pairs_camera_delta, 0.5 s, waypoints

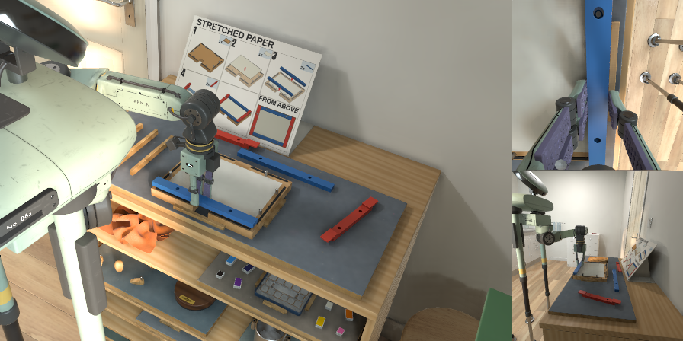R -138 59 1358, -8 77 63, -46 53 -71, 23. Base. Camera 981, 8 -77 -63

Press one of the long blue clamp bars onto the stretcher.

position x=-1 y=+11 z=+9 rotation rx=-0.1 ry=-0.1 rz=+0.1 grip=-23 | base forward=+0 left=+0 turn_left=+0.0
